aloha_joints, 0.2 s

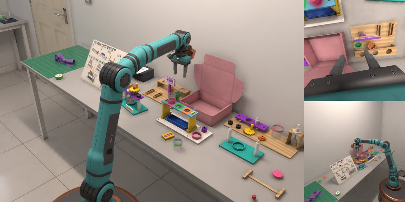R joints -8 13 78 0 88 2, 784 106 1011, -1 0 -100, -11 99 0, 58. Base. Camera -519 -999 1838, 60 62 -51, 72 -69 0
[-0.147, 0.229, 1.370, -0.004, 1.545, 0.039, 0.53, 0.000, 0.000, 0.000]

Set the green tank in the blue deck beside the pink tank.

[-0.168, 0.241, 1.429, 0.002, 1.467, 0.037, 0.53, 0.000, 0.000, 0.000]
